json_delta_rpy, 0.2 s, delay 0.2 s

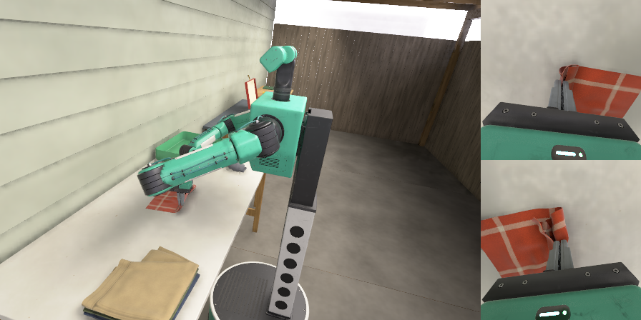R 491 -87 49, -8 -2 -100, -99 -10 8, 2. L 464 83 49, -8 -2 -100, 99 10 -8, 2. Base. Camera -64 1203 845, 20 -89 -40, -96 -26 10

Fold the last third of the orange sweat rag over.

{"right": {"position": {"x": 10.4, "y": 1.1, "z": 11.4}, "rotation": {"roll": 0.1, "pitch": 2.4, "yaw": 0.0}, "grip": 0.00}, "left": {"position": {"x": 10.4, "y": 1.7, "z": 10.6}, "rotation": {"roll": 0.0, "pitch": 2.7, "yaw": 0.0}, "grip": 0.00}}
